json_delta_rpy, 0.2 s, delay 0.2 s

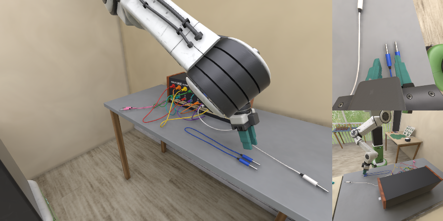R 553 -339 918, -7 -42 -91, -99 17 0, 30. Base. Camera 18 -404 1289, 67 59 -45, 65 -76 -3

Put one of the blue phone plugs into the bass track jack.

{"arm": {"position": {"x": 0.1, "y": 0.0, "z": -6.0}, "grip": 0.24}}
